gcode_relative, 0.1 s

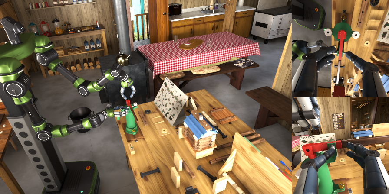R 657 -47 307, 98 20 -1, 20 -98 0, 28, tips 0 -22 145, 12 23 147, -12 23 147. L 684 21 381, -3 -4 -100, 96 29 -4, 26, tips 0 22 145, 12 -21 146, -12 -21 146. Base. Camera 845 -1279 1190, -2 84 -54, 100 -2 -7

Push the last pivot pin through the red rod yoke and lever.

T1 G91 G1 X-6.4 Y-1.8 Z-0.1 A0.0 B0.0 C0.0 S38.8
T1 M100 (thumb) 0.0 -2.6 0.1
T1 M100 (index) 0.0 1.4 0.0
T1 M100 (middle) 0.0 1.5 0.0
T2 G91 G1 X-3.1 Y8.1 Z-0.5 A-0.2 B0.1 C0.8 S25.7
